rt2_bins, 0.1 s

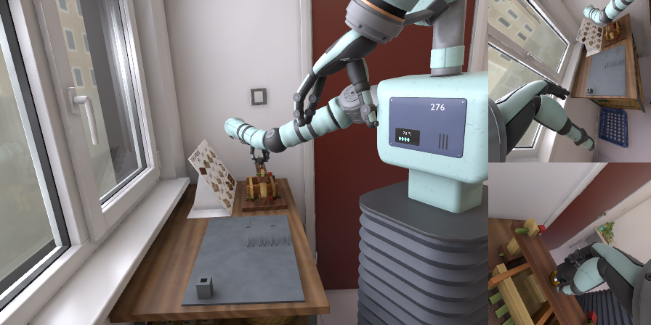R 145 -738 192, -5 4 -100, -99 11 5, 41, tips 9 18 106, 21 73 108, 2 70 109. L 479 137 494, 0 0 -100, -34 94 0, 81, tips 13 10 103, 18 -89 104, 3 -90 105. Base. Camera 772 461 557, -40 -88 -27, -90 43 -8

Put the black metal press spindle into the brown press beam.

0 128 129 128 128 126 169 79 129 124 127 127 132 127 128 128 127 128 128 128 128 128 128 0 128 128 128 128 128 128 128 128 128 128 128 128
